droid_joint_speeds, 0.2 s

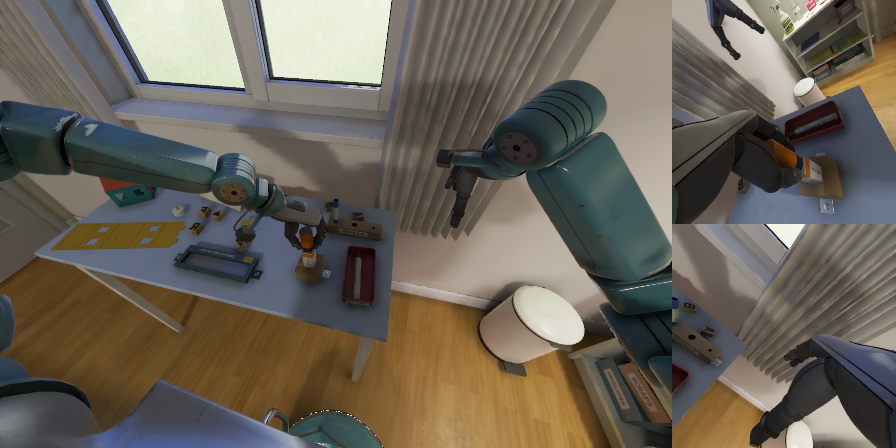R joints 73 19 -45 105 33 -109 50, 565 -107 247, 0 0 -100, 100 0 0, 96, tips 15 -12 123, 21 106 124, 4 106 125. L joints 123 54 -133 118 87 -26 5, 467 182 127, 0 0 -100, -56 83 0, 20, tips 16 -28 124, 24 -62 125, 6 -63 125. Torso joints 252. Base. Camera 167 22 547, 66 20 -73, 29 -96 0

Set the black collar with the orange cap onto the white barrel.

[0.01, 0.00, 0.01, 0.00, 0.01, 0.00, 0.00, 0.00, 0.000, 0.000, 0.000, 0.000, 0.000, 0.000, 0.000, 0.000, 0.000, -0.52, 0.08, 0.68, -0.43, 1.45, -0.54, -2.31, 0.95, 0.000, 0.000, 0.000, 0.000, 0.000, 0.000, 0.000, 0.000, 0.000, -0.004, 0.000, 0.000, 0.00]
